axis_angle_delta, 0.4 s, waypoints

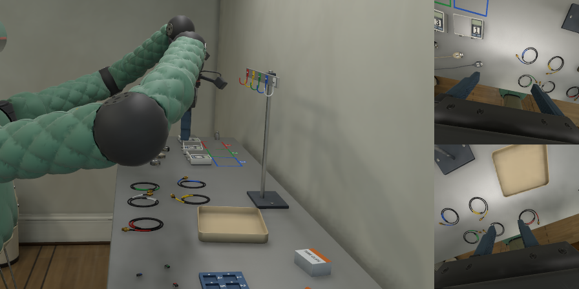R 617 -112 213, 0 -1 -100, -17 -99 1, 47. L 631 273 262, 0 0 -100, 0 -100 0, 110. Camera 473 -1414 458, 17 97 -20, 99 -16 5

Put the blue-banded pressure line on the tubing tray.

right position: 1.5 10.5 -4.0; rotation: 0.06 -0.02 -1.00 9.9; gripper: 3.2
left position: 0.1 2.6 0.0; rotation: -0.19 -0.91 0.38 0.1
